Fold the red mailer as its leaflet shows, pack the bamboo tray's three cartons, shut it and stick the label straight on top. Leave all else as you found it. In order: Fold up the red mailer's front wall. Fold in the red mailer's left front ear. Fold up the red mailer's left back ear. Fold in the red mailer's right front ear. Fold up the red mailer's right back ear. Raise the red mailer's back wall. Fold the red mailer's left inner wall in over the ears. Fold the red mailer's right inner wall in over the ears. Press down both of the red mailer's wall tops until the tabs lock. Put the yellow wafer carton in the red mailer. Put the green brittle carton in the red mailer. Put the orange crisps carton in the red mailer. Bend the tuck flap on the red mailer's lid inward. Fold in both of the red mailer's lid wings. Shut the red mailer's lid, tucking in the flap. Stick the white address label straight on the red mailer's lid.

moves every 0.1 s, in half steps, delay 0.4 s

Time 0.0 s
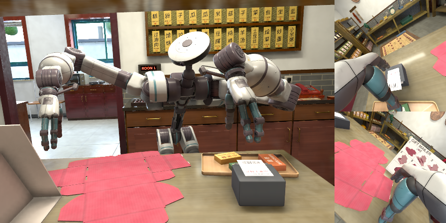C511 R395563468500600500522500403119t521486652i530630654m506630655e369486602 L559549430500600499477500597119t522514652i530370654m506370654e636539524

hold
R500496500 L500496500
R500488500e493504504 L498488501e489508497
R498476501e489502504 L498476501e482510497
R498466501e487494505 L498466501e481502499
R500460500e489486504 L501456502e479490500
R503450501e490480503 L501450502e479482500
R500448500e491478505 L500448500499500498500e479476500
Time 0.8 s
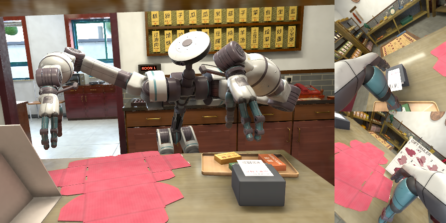C511 R395561468500600500523500403119t521486652i530630654m506630655e368486602 L559547431500600499477500597119t522514652i530370654m506370654e635539524

R500454500e493476504 L500454500e485474502
R500462500e494476501 L500462500e488476502
R500462500e495476503 L499462498e488474502
R500462500498500501500e495476503 L499462498e488472502
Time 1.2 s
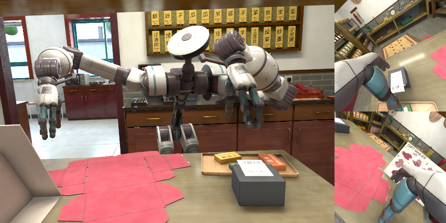C511 R394553468500600500522500403119t521486652i530630654m506630655e366483603 L559539431499600499477500597119t522514652i530370654m506370654e631538524

R500462500e494474501 L500462500e490472503
R500458500e494472501 L501458502e490470503
R500458500e496472500 L500458500e490470503
R500460500e496474500 L500460500e489470501
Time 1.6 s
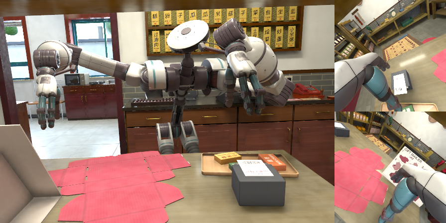C511 R394543468500600500522500403119t521486652i530630654m506630655e365478604 L559528431500600499477501597119t522514652i530370654m506370654e628532524

R499462498e496474500 L500460500e490470503
R499460498499500498500e496474500 L498460501e490470503
R500464500e496474500 L500464500e491472505
R501462502e494474501 L500462500e491470505
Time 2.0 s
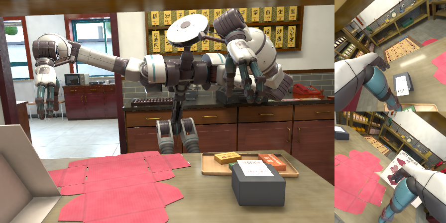C511 R395534468500600499523500403119t521486652i530630654m506630655e363473604 L559520431500600499477501597119t522514652i530370654m506370654e626526524

R501458502e495472499 L500458500e490466506
R500456500e495470499 L500456500e488464507
R500456500e495468499 L500456500e488464507
R500456500e495470499 L498456501498500501500e488466507
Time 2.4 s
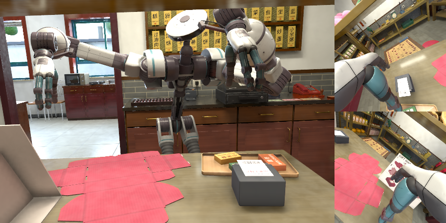C511 R394526468500600499523499403119t521486652i530630654m506630655e363467604 L559512431500600499477501597119t522514652i530370654m506370654e623519525

R500460500e495472499 L498460501e486468508
R500462500e493474500 L500464500e484468509
R500462500e492472498 L502464499e483466510
R500468500e493474495 L500470500e482468513
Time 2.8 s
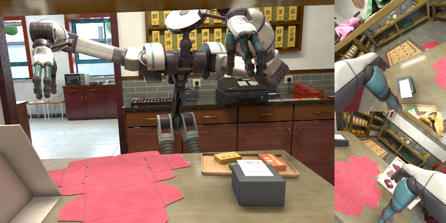C511 R394517468500600499523499403119t521486652i530630654m506630655e361461604 L559502431500600499477501597119t522514652i530370654m506370654e621512526

R500478500501500502500e493478495 L499482498502500499500e482478513
R501492497e496488493 Le482496508
R501502497 L501508497
R501502497
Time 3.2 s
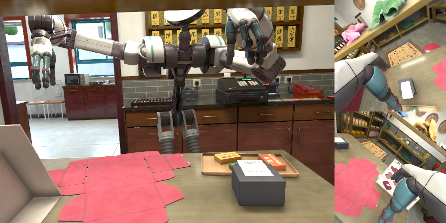C511 R395509468500600499523499403119t521486652i530630654m506630655e360455604 L559494431500600498477502597119t522514652i530370654m506370654e618505528

R500496500500500500500 L502496499500500500500
R501494502
hold
L498498501
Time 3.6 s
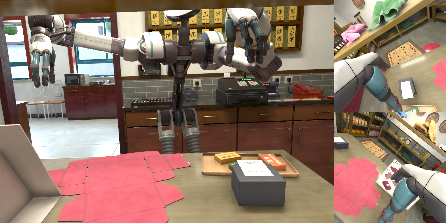C511 R394508468500600500522500403119t521486652i530630654m506630655e359452603 L559494430500600499477500597119t522514652i530370654m506370654e614503530

L502498499
L508500498498500501500
L517500497
L525502499497498502500
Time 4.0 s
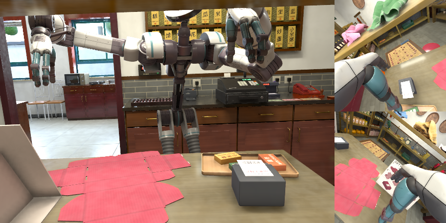C511 R395507468500600500522500403119t521486652i530630654m506630655e359453603 L559494431500600499477500597119t522514652i530370654m506370654e615503530

L534502499495498503500
L541504499493498504500
L547504498492498507500e541516520
L556504500491496508500e549514525
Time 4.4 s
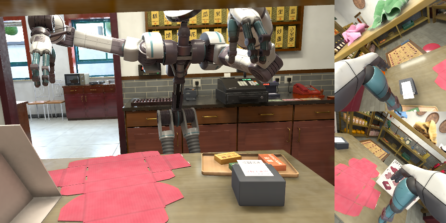C511 R395508467500600500523500403119t521486652i530630654m506630655e359453603 L561494430499600499477501597119t522514652i530370654m506370654e616504530

L561504502490496506500e554516529
L566506506489498504500e557520532
L571508508489498504500e561522539
L578504511488496507500e564520544
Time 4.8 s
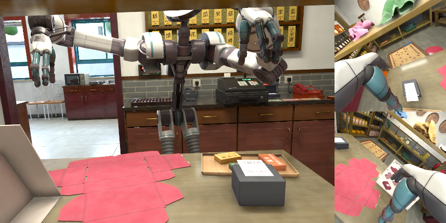C511 R395507468500600500523500403119t521486652i530630654m506630655e359453603 L570495429496600493475505597119t522514652i530370654m506370654e622507534

L581500513486496508500e567520549
L584504519485496506500e570522554
L585502523484496504500e570520559
L585498527484496504500e572516565
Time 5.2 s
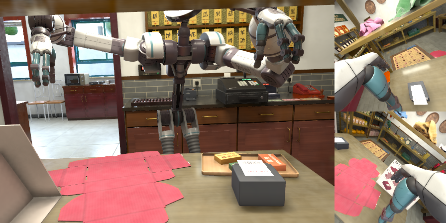C511 R395507468500600500523500403119t521486652i530630654m506630655e359453603 L584496430492599485473513595119t522514652i530370654m506370654e634511541

L583498533484498504500e572516569
L582494538483498503500e572512574
L578494543485498502500e570510578
L575492547484498500500e567504581
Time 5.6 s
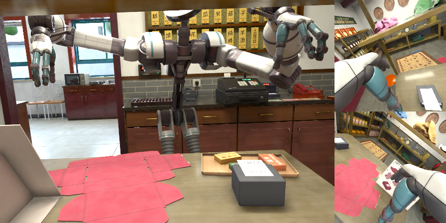C511 R395507468500600500523500403119t521486652i530630654m506630655e359452603 L601496434489596474469522593119t522514652i530370654m506370654e649515552

L571492552484500500500e566502587
L565494557486500499500e561502590
L561500562487500498500e557502592
L554504566488502495500e552500595
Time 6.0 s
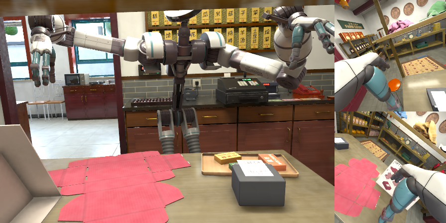C511 R395507468500600500523500403119t521486652i530630654m506630655e359452603 L618495442488592462467532589119t522514652i530370654m506370654e664518567

L547512570491502492500e548500597
L538514570491502489500e542496598
L529518571491502489500e537494596
L520518571490504487500
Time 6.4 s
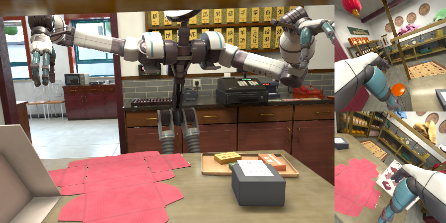C511 R395507468500600500522500403119t521486652i530630654m506630655e359452603 L630494452489588453468541585119t522514652i530370654m506370654e677518586

L509520568492504486500
L499520563493504488500
L490518559494504490500
L482518554494506490500
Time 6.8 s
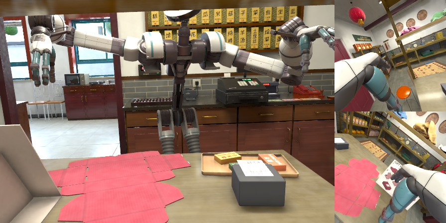C511 R395507468500600500522500403119t521486652i530630654m506630655e359452603 L639497469496584446473551582119t522514652i530370654m506370654e686518607

L480514550494508490500
L478512547495508491500
L475512542496508493500
L475510537496508493500
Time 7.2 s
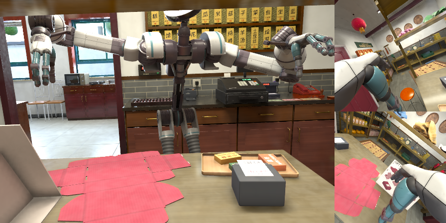C511 R395507468500600500523500403119t521486652i530630654m506630655e359452603 L639501482502581441481558579119t522514652i530370654m506370654e691516624

L478508531497506495500
L481508527498506497500
L483506523500506496500
L487504517
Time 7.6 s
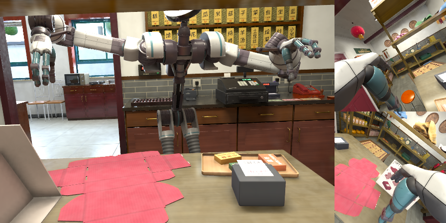C511 R395507468500600500522500403119t521486652i530630654m506630655e359452603 L634503491504578437489562577119t522514652i530370654m506370654e693512636

L490502510499502498500
L496502505
hold
hold
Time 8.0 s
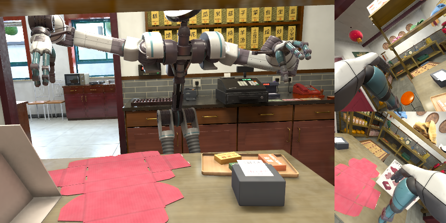C511 R395507468500600500522500403119t521486652i530630654m506630655e359452603 L630505497504577436495564577119t522514652i530370654m506370654e694509642

hold
R503502498
R515510494498498501500
R530518488498498504500 L500500500
R544526484496496505500e498528476
R557530479494496506500e498538469 Le504490502
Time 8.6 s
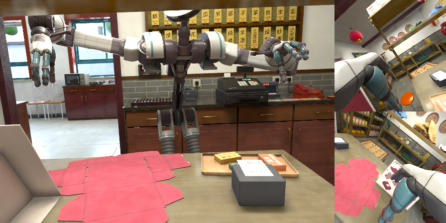C511 R395507468500600500522500403119t521486652i530630654m506630655e359452603 L629505498504577436495564576119t522514652i530370654m506370654e694508643

R571532475491494505500e499544462
R585532472487494505500e499550459
R599530471483492503500
R611528473480492502500
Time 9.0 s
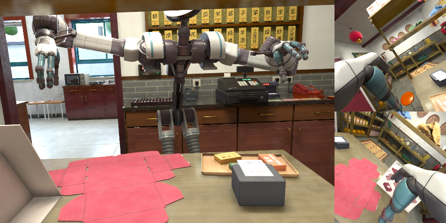C511 R399510466498600499524499403119t521486652i530630654m506630655e359455600 L629505498504577436495564576119t522514652i530370654m506370654e694508643

R621518477477492500500
R631510483475490496500
R638502492474490494500
R641494505473490490500
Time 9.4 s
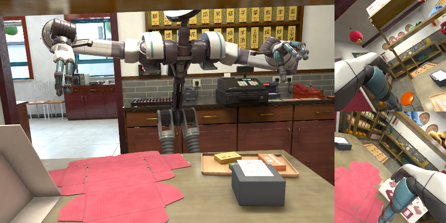C511 R417517459494599490529492405119t521486652i530630654m506630655e359466591 L629505498504577436495564576119t522514652i530370654m506370654e695507643

R640486515471490486500
R633478523472490484500e519572464
R621472530473492481500
R606468532476492479500
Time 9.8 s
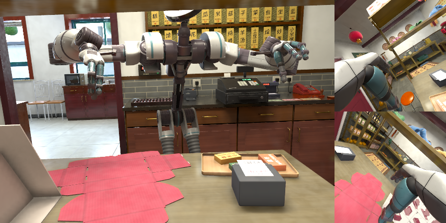C511 R440520455496597475534477409119t521486652i530630654m506630655e361481580 L629505498504577436495564576119t522514652i530370654m506370654e695507643

R590464532479494480500
R572466530481494483500
R556470526485494486500
R540476521489496488500
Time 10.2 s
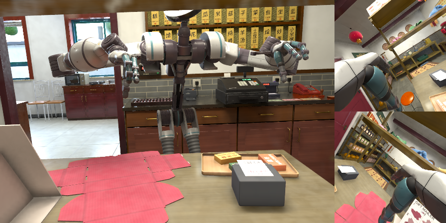C511 R473515458509588454536454419119t521486652i530630654m506630655e365496571 L630505498504577436495564576119t522514652i530370654m506370654e695507643

R524484514493498492500
R510494506
hold
hold
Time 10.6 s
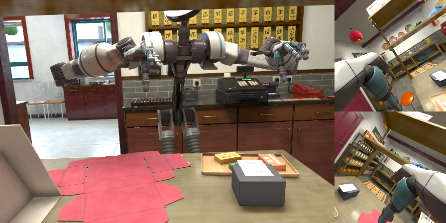C511 R490507464522579443532439427119t521486652i530630654m506630655e369506567 L629505498504577436495564576119t522514652i530370654m506370654e695507643

hold
B499498500
B499494500
B498491500
B497487499
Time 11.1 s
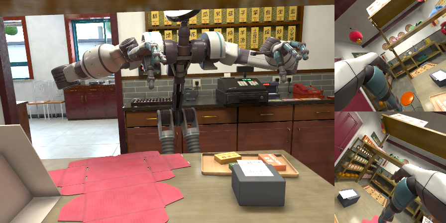C511 R493505465525577441531436430119t521486652i530630654m506630655e370509566 L629505498504577436495564576119t522514652i530370654m506370654e695507643

B496484499
B496480499
B495477499
B494475499
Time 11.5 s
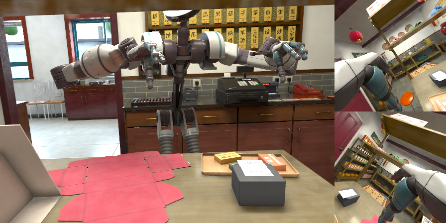C511 R491505465525577441531436430119t521486652i530630654m506630655e368509566 L628505498504577436495564576119t522514652i530370654m506370654e693507643

B493472499
B493470498
B492467498
B492465498
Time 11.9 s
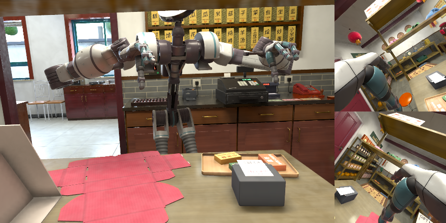C511 R482505465525577441530436429119t521486652i530630654m506630655e360509566 L619505497504577436495564576119t522514652i530370654m506370654e684507642

B491463498
B491462498
B491461498
B491461498
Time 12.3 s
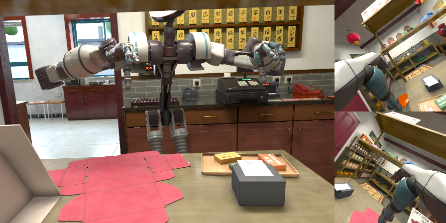C511 R469505466525577441530436429119t521486652i530630654m506630655e347509567 L605505497503577436496564576119t522514652i530370654m506370654e672507642

B491460498
B491459498
B491459498
B490460498
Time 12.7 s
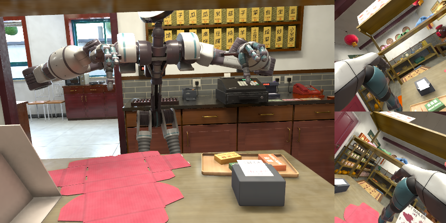C511 R453505466525577441530436429119t521486652i530630654m506630655e330509568 L590505496503577436496564576119t522514652i530370654m506370654e655507641

B490461499
B491462499
B492464498
B492466498
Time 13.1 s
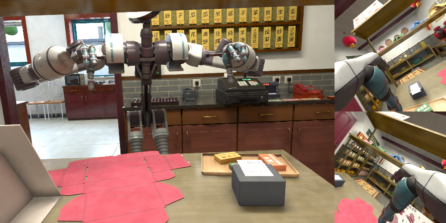C511 R433505466524577441529436429119t521486652i530630654m506630655e312509569 L570505496503577436497564576119t522514652i530370654m506370654e638507640

B492467498
B493469499
B494472499
B494475499
